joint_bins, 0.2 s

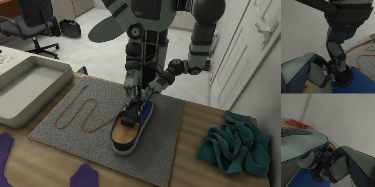R joints 115 -12 47 100 43 38 29, 521 95 111, 25 34 -91, 97 -6 24, 7, tips 15 26 90, 15 53 92, 6 37 62, -8 34 55. L joints 106 9 -7 116 -85 56 -70, 523 116 114, 51 -42 -75, -80 8 -59, 0, tips 14 -32 91, 16 -43 92, 5 -37 57, -8 -35 50. Torso joints 737. Base. Camera 939 224 582, -68 -19 -71, -30 95 3

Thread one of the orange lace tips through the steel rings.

128 128 128 128 128 128 128 7 128 131 128 128 124 128 128 128 128 128 128 128 128 128 128 128 128 128 128 2 128 128 128 128 128 128 128 128 128 128 128 128 128 128 128 128
